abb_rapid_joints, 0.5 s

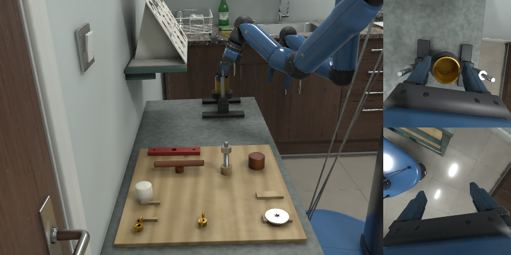R joints 46 -10 126 7 -111 90, 307 -412 851, 15 1 -99, 72 -69 10, 94. L joints -48 36 78 -20 -98 -132, 543 -182 949, 41 4 -91, 10 -100 0, 68. Torso joints 661. Base. Camera 340 1360 1408, 19 -89 -40, -98 -19 -4
T_ROB_R: MoveAbsJ [46.0,-9.5,126.4,7.4,-111.1,90.5], vmax, fine, tool0;
T_ROB_R: g_MoveTo 94.0;
T_ROB_L: MoveAbsJ [-47.6,36.4,77.9,-19.6,-98.4,-132.4], vmax, fine, tool0;
T_ROB_L: g_MoveTo 67.8;
Set_torso [661.1];
Set_base [0.0,0.0,0.0];

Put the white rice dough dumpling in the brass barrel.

T_ROB_R: MoveAbsJ [45.9,-9.5,126.4,7.3,-111.1,90.6], vmax, fine, tool0;
T_ROB_L: MoveAbsJ [-45.7,40.2,87.4,-23.2,-109.4,-132.7], vmax, fine, tool0;
Set_base [-0.1,0.0,0.0];
